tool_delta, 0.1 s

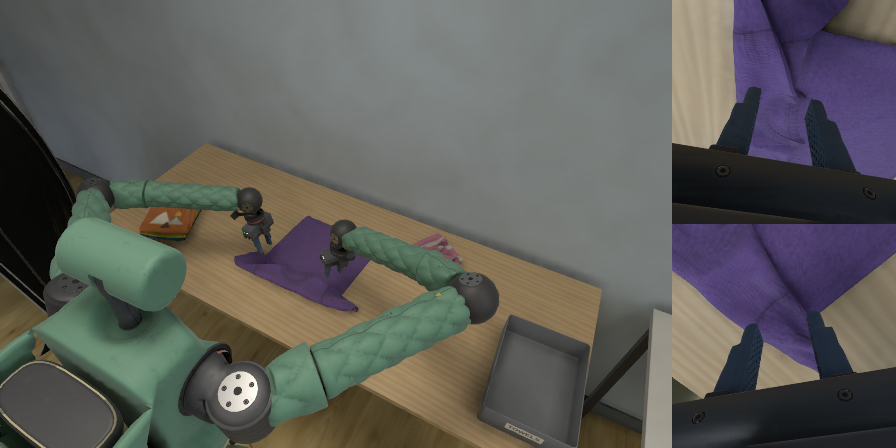R 4 1216 1012, -15 98 8, 90 10 43, 40. L -250 1216 1130, 15 98 -8, 56 -2 83, 40. Base. Camera 1332, 1 70 72, 100 -1 0

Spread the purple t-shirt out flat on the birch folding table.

R502499502499499498500 L499499502500501497500 B500500500
